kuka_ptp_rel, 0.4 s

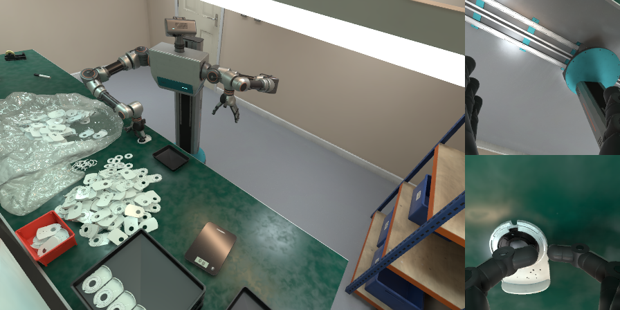R joints 78 31 -100 103 -104 77 7, 452 -112 760, 0 0 -100, -40 -92 0, 8, tips 0 -14 129, 23 101 131, 0 12 131, -23 102 129. L joints 5 93 14 122 -77 104 -56, 344 427 1040, 0 0 -100, 0 -100 0, 126, tips 0 76 145, 23 -74 147, 0 -74 147, -23 -74 147. Torso joints 636. Base. Camera 1559 676 1833, -74 -10 -66, -25 96 14

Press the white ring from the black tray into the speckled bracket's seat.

R: PTP_REL {A1 1.93, A2 -0.95, A3 -0.10, A4 -0.02, A5 1.83, A6 0.61, A7 0.52}
R: GRIP(35.7)
R: SET_thumb({thumb_x 0.0, thumb_y -9.7, thumb_z 0.0})
R: SET_middle({middle_x 0.0, middle_y 9.8, middle_z 0.0})
L: PTP_REL {A1 -0.04, A2 0.04, A3 -0.02, A4 -0.02, A5 0.00, A6 -0.06, A7 -0.02}
